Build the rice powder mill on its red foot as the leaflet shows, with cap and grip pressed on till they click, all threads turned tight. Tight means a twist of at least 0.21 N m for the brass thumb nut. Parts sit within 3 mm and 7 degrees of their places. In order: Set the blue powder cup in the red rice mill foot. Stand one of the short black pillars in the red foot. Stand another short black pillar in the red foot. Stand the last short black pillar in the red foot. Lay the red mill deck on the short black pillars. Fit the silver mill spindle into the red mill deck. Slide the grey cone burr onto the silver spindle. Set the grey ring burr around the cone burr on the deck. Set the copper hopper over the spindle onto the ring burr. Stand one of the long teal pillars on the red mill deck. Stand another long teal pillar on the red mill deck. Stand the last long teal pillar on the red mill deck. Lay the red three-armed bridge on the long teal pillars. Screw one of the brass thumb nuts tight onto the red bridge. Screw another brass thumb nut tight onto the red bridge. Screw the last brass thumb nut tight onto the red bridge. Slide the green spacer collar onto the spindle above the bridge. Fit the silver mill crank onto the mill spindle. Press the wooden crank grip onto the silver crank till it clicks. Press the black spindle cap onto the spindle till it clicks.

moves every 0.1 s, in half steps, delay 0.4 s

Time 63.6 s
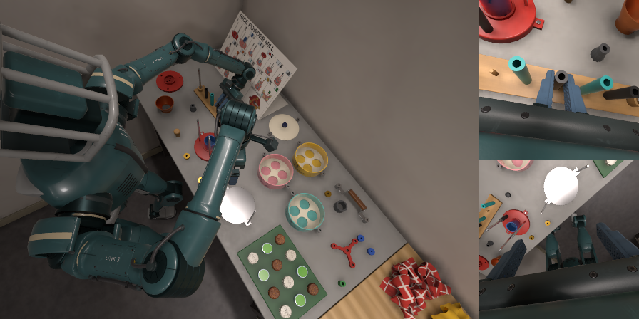C564 R505658325500600500505500400110e479616256 L491741434442571459442500582016e456669444

L498446498e484466515
L494428485500494498500
L484424466500490500500
L475422447500484500500
L471424432498478502500
L468424424498474502500
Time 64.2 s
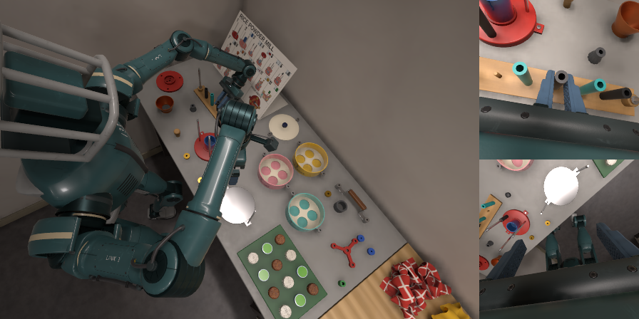C564 R505658325500600500505500400110e479616256 L490734434443571459442500581016e453663447

L467424422498474500500
L468424424498476500500
L468424424498476500500
L468424424500476502500
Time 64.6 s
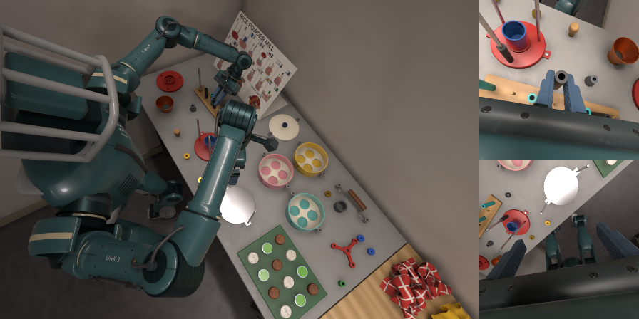C564 R505658325500600500505500400110e479616256 L485717422449571452432500573016e439657454

L470428428500476502500
L474444439498478500500
L480466453498484500500
L489498469498490500500
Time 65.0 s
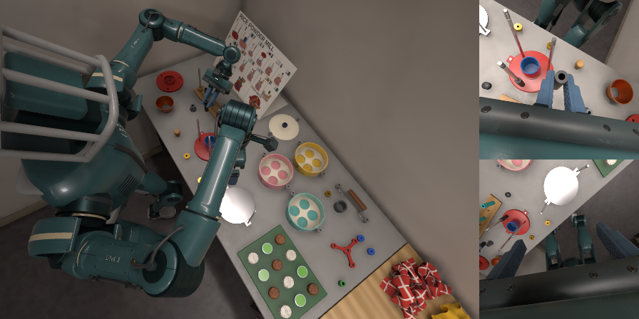C564 R505658325500600500505500400110e479616256 L477701405458572444420500560016e428656458

L495520485
L497520496
L500508500
hold
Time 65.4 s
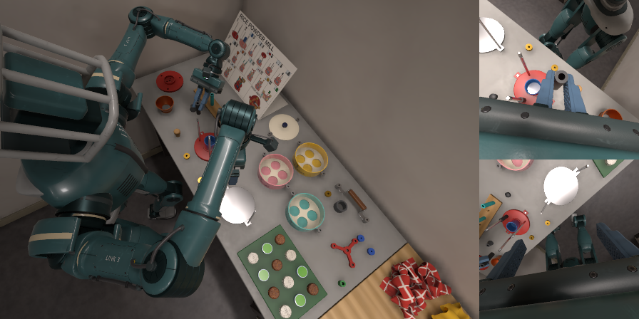C564 R505658325500600500505500400110e479616256 L472691394466572439413500548016e423656459

hold
L500504500500498498500
L500508500499498496500
L498510500497500496500
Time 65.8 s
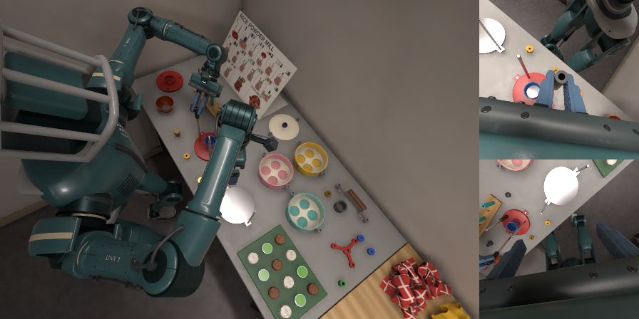C564 R505658325500600500505500400110e479616256 L471695392467571438412500547016e422657459

L498510502497500496500
L498512502497500496500
L498514500497500496500
L498516500
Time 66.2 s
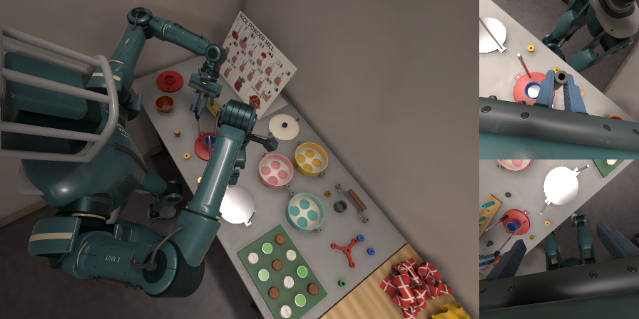C564 R505658325500600500505500400110e479616256 L471696392468571438412502547016e421657459

L498518502500500498500
L498518502
L498518500
L502516500505500505500e515492495
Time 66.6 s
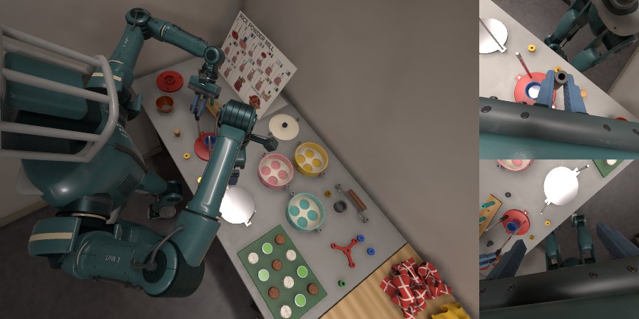C564 R505658325500600500505500400110e479616256 L471699393470571436412505547016e420658459

L504514499506500511500e525486494
L504508499
L502502500502500502500
hold
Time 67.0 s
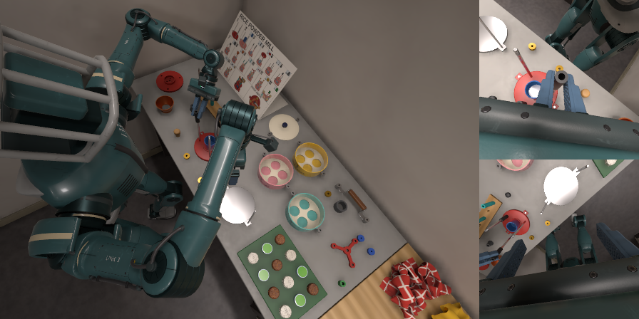C564 R505658325500600500505500400110e479616256 L471702392470571437412504547016e420658459

hold
L500522500
L500546500
L500564500
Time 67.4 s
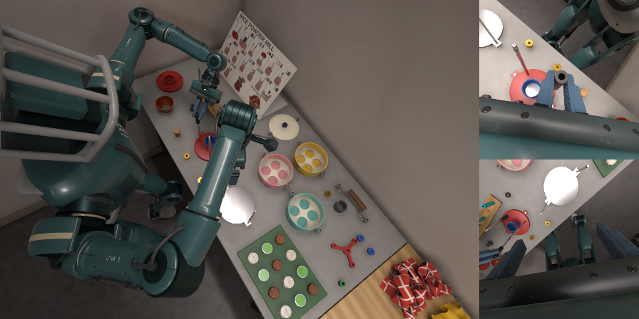C564 R505658325500600500505500400110e479616256 L472703392467572438412500547016e422657459

L500572500
L500576500500500500500
L500578502
L500578500
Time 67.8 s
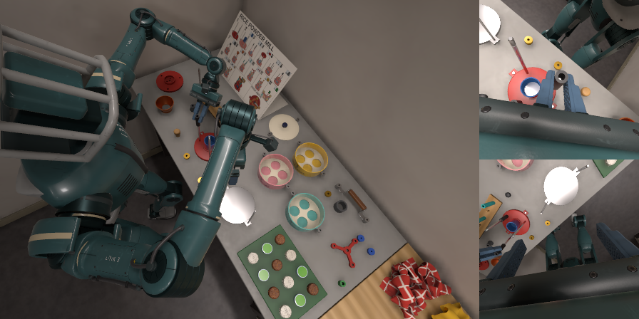C564 R505658325500600500505500400110e479616256 L472712392467571438412500547016e424658459

L500576500
L500564500
L500552500
L500534500
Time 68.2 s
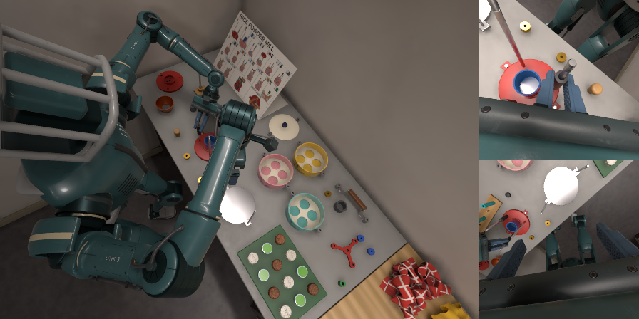C564 R505658325500600500505500400110e479616256 L472728392467571438412500547016e428660458

L500520500
hold
hold
hold
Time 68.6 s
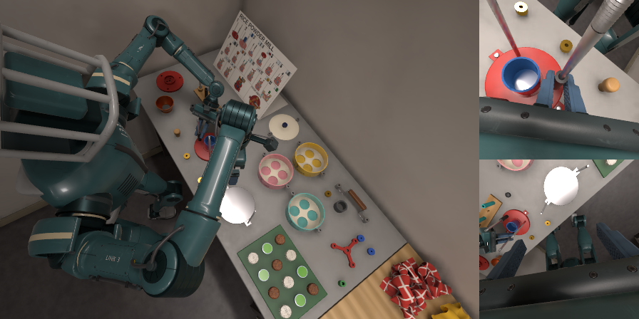C564 R505658325500600500505500400110e479616256 L472740392467571438412500547016e433663457

L500500500500500500510
L500500500500500500509
hold
hold
L500488500
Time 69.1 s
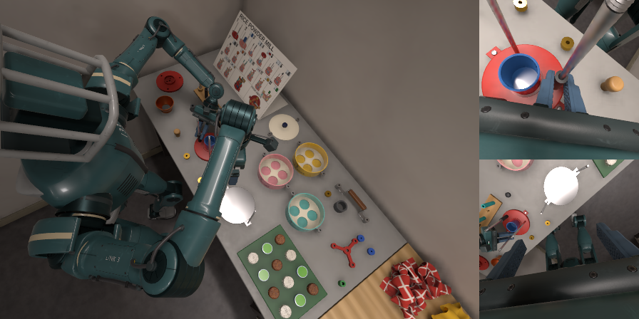C564 R505658325500600500505500400110e479616256 L472740392467571438412500547017e433663457

L500464500
L500436500
L500412500
L500398500
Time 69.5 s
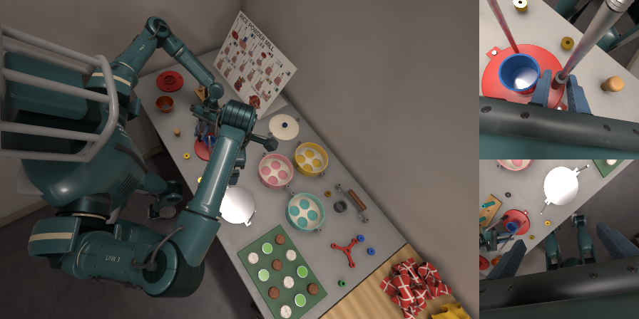C564 R505658325500600500505500400110e479616256 L472740392467571438412500547025e433663457

L500394500
L501398504
L502406512
L501430530498504502512
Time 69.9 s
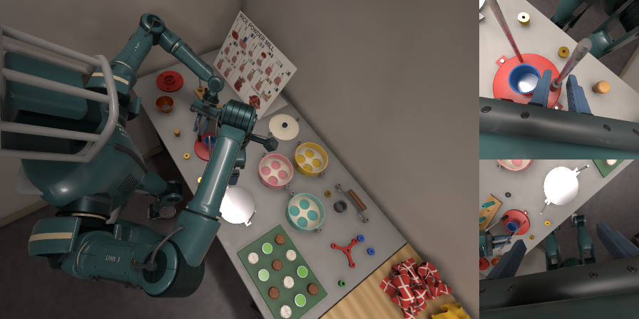C564 R505658325500600500505500400110e479616256 L472725392468572438412500547025e426660458

L503468556498506502500
L505502578500508500500
L505524592500510500500
L506536598500510500500
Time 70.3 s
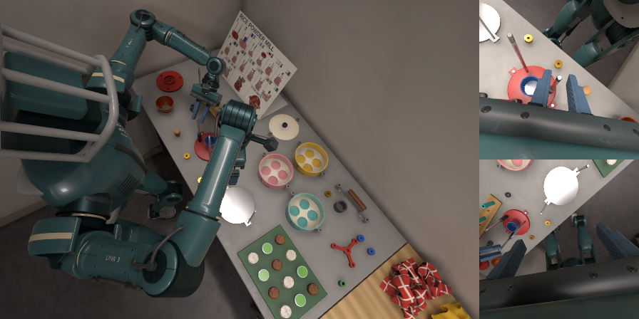C564 R505658325500600500505500400110e479616256 L472705394467572438412500547025e422658459

Re500500500 L506540600500510500500e510496498
L504540601500510500500
L506538600500510500500
L504542601502510502500
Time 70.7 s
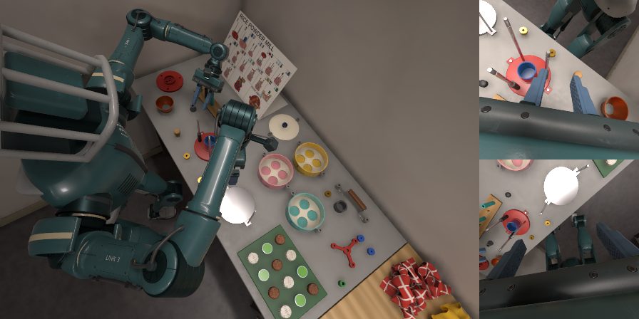C564 R505658325500600500505500400110e479616256 L473705411463571440415500552037e420659459

L506542602502510500500
L505544596502510500500
L506548586502510500500
L504548564502508500500
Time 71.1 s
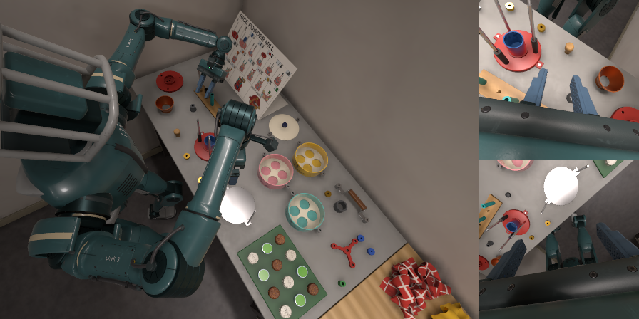C564 R505658325500600500505500400110e479616256 L474713433459570442418501558037e424659459

L501548534
L500536512
L501518504
hold
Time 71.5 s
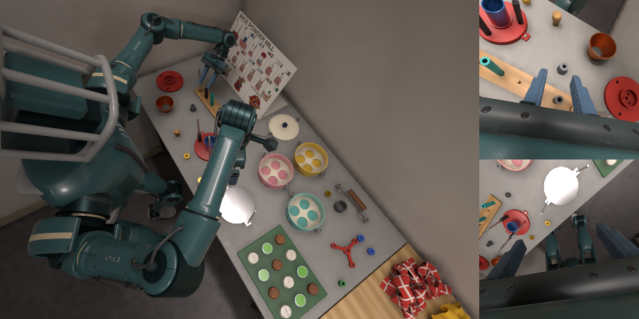C564 R505658325500600500505500400110e479616256 L475722452456570445422501563037e434661456

hold
hold
L500518500e514500498
L500536498
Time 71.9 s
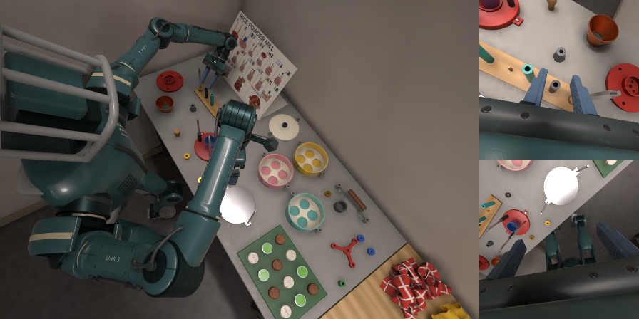C564 R505658325500600500505500400110e479616256 L475728455455571445423500564037e437663455

L502542498
L500542500
L502538500
L500532500
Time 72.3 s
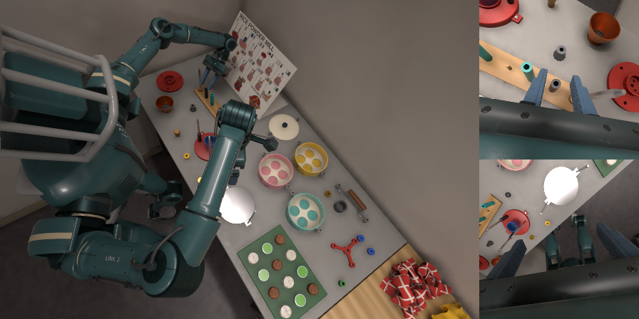C564 R505658325500600500505500400110e479616256 L476732455455571446423500564037e438663455

L500520500
hold
hold
L500498500500500500463
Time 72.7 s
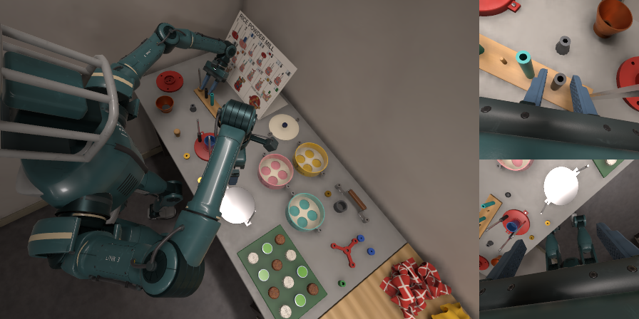C564 R505658325500600500505500400110e479616256 L476740455455571445423500564037e442667453

hold
L500500500
hold
hold
hold
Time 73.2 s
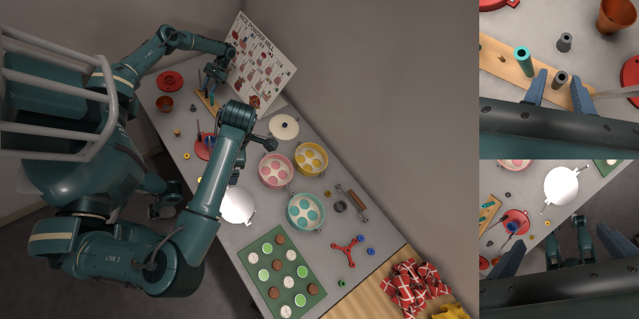C564 R505658325500600500505500400110e479616256 L476741455455571445423500564032e442668453

hold
hold
L500474500
L500446498
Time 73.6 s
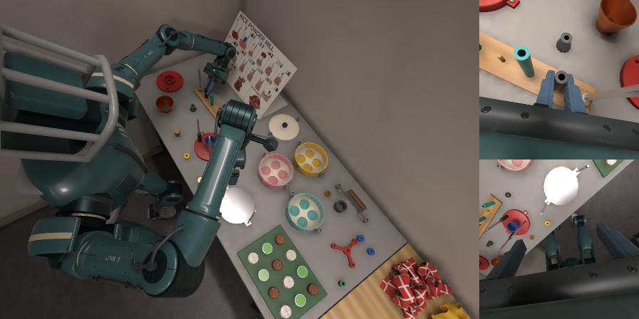C564 R505658325500600500505500400110e479616256 L476741455455571445423500564015e442668453

L501418494500502500500
L501406482498506500500
L505414455498514500500
Re500500502 L507432428500522502500e486472504
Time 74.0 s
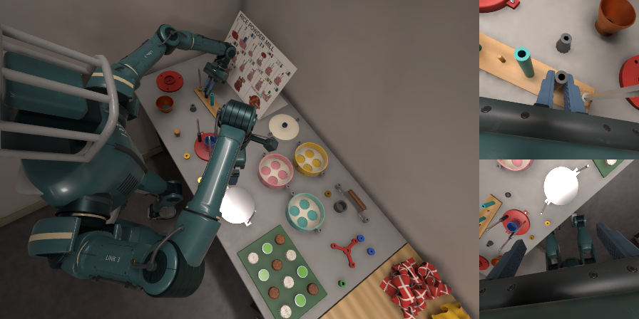C564 R505658325500600500505500400110e479616256 L476737455455571445423500564015e439665454

L508446412500526502500e502478500
L509456405498528500500e514484496
L509462403498528500500e523482490
L510462401500528500500e534480486
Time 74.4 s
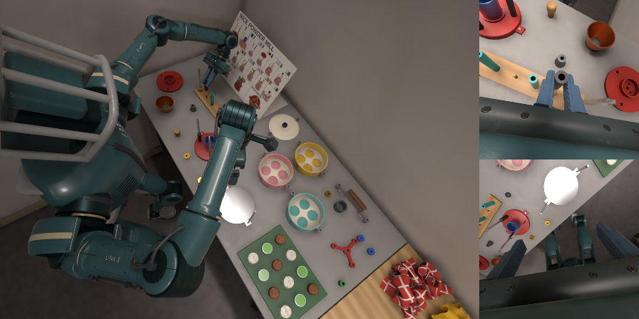C564 R505658325500600500505500400110e479616256 L476720448452571449428501569015e434659456

L510460401500528500500
L511460403498528500500
L509462403498528500500
L511460403500528500500
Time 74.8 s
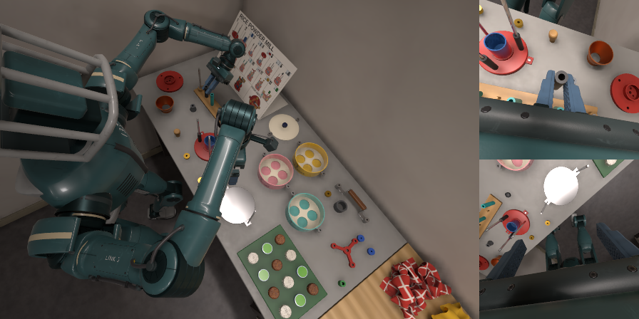C564 R505658325500600500505500400110e479617256 L478710428442571461444500583015e438655455

L511460403500528500500
L511460403498528500500e565470451
L511462403498528500500
L511464407500528500500
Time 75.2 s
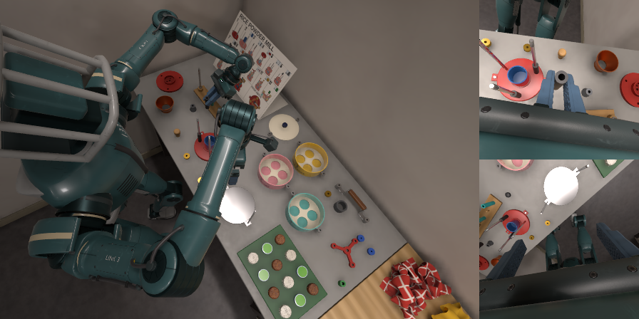C564 R505658325500600500505500400110e479616256 L480702407435571475463499593015e449651449

L511474417500524500500
L510486434500518500500
L505510459498512500500
L503526481
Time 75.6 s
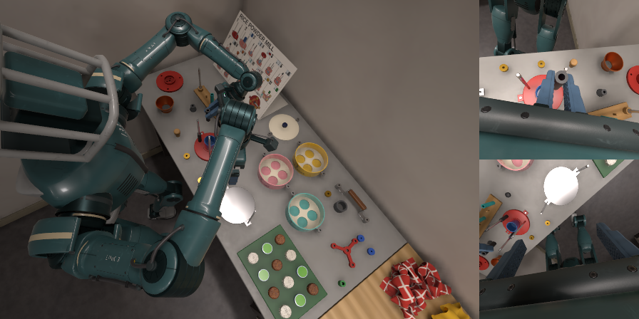C564 R505658325500600500505500400110e479616256 L482693387431571489484499599015e464645437

L501522496
L500508500500500500500
hold
hold
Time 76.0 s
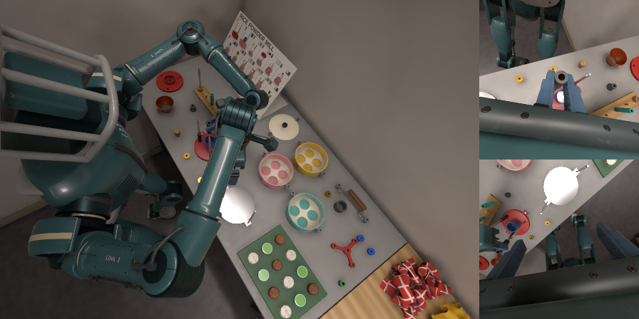C564 R505658324500600500505500400110e479616256 L484692375430571498496499600015e471645429

L498504500502500500500
L498508500504500499500
L498510498504500501500e503494493
L500510498504500501500
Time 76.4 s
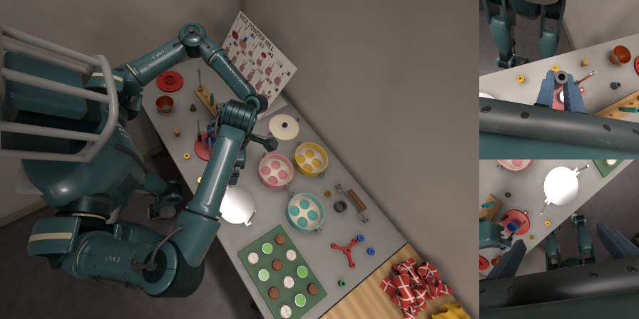C564 R505658325500600500505500400110e479616256 L484694374430571498496499600015e471646429

L500512498504500499500
L500514498504500499500
L500516498504500499500
L502518498
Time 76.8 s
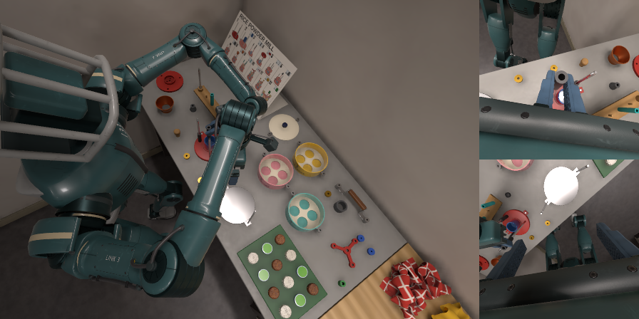C564 R505658324500600500505500400110e479616256 L483696374429571500497496600015e471645428

L500518498
L500518498498500500500
L500516502492500499500
L501514504488500500500
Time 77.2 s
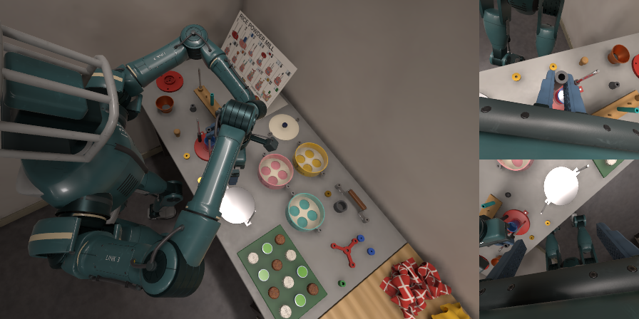C564 R505658325500600500505500400110e479616256 L483699374430571502497494600015e472646427

hold
hold
hold
L500522500
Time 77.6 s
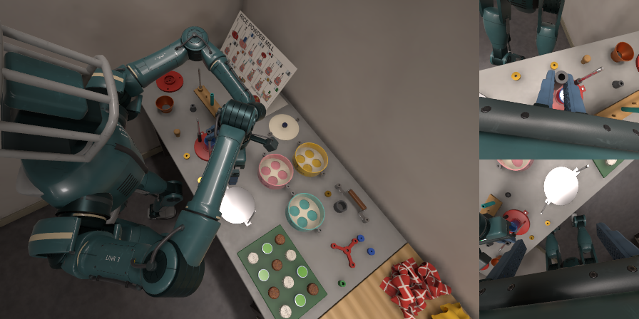C564 R505658325500600500505500400110e479616256 L483703374430571499497498600015e472648428

L498546500
L498564500
L500572500
L500578500e511534490
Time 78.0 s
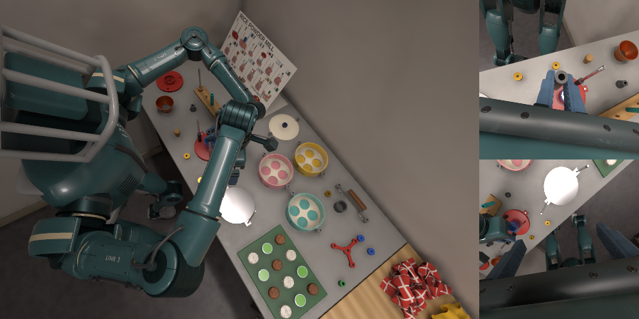C564 R505658324500600500505500400110e479616256 L484705374430571498497499600015e472649428

L500578500e509534491
L500578500e510534486
L500576500e506534489
L500564500e508532487
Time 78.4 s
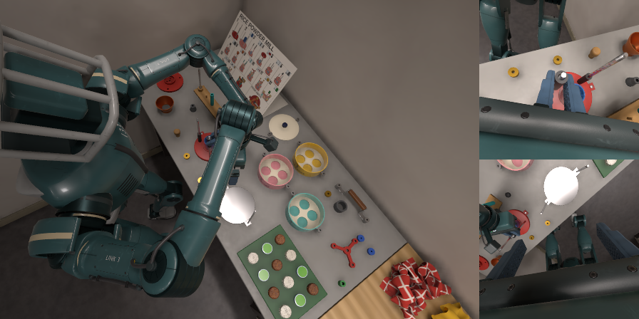C564 R505658325500600500505500400110e479616256 L483720374429571498497499600015e474657427

L500552500e506526489
L500536500
L500520500
L500508500
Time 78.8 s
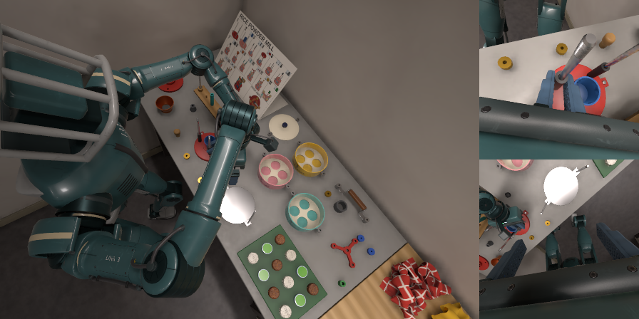C564 R505658325500600500505500400110e479616256 L484735374430571498497499600015e476664424

hold
hold
hold
R507504483 L500500500500498500510
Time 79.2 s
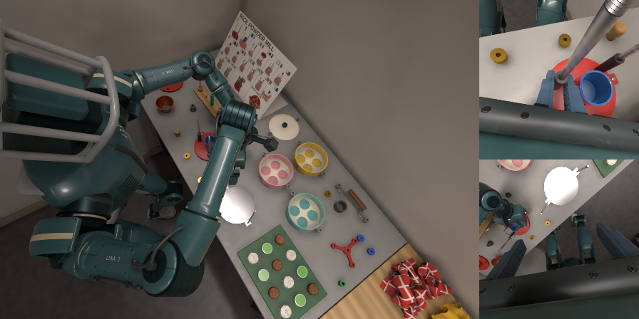C564 R505657325500600500505500400110e478617256 L484740374430571498497499600015e476667423

R516506461 L500496500
R525508439 L500476500
R529510426e495510442 L500450498
R530512422e493512442 L500420500
R531510428e492516449 L500402500
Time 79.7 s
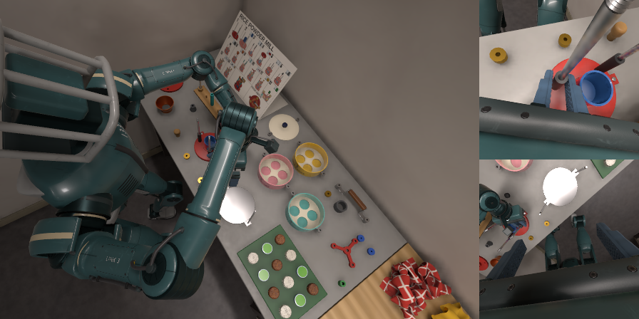C564 R507658321500600500505500400110e479618253 L483740374430571498496499600025e476667423

R523510444e492514463 L500394500
R516504463 L500392500
R507502483 L500396500
L500402500500502500540
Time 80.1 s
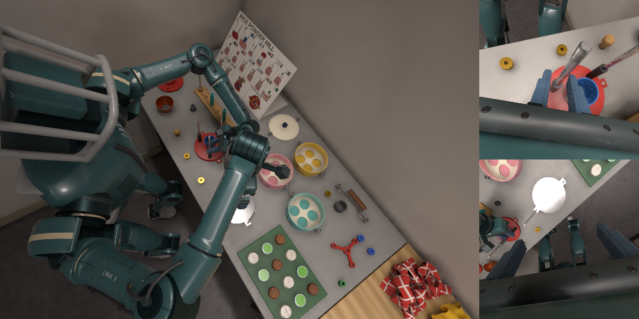C564 R513661305500600500505500400110e477621241 L483725374430571498496499600025e474659426

R500500500 L500422500498502500540
L500448500500500502540
L500474500500500502534e498484498
hold
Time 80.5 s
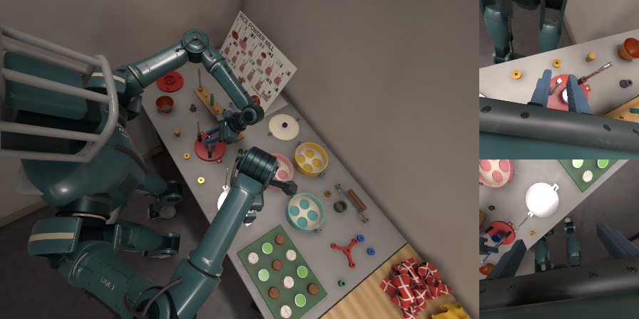C564 R515661300500600500505500400110e476622238 L483703374430572498496499600029e471649429

hold
hold
hold
hold
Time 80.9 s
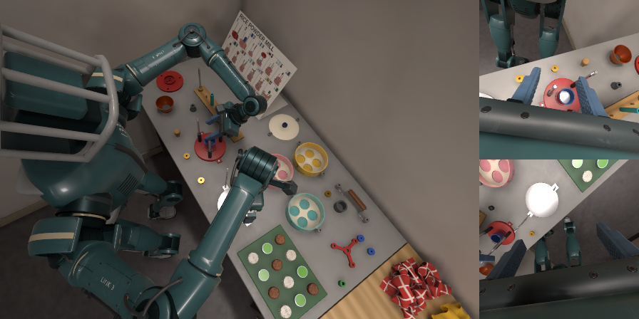C564 R515661300500600500505500400110e476622238 L483695374430571498497499600065e471645429

B500499503
B501497511
B502494522
B503491533
B504488544
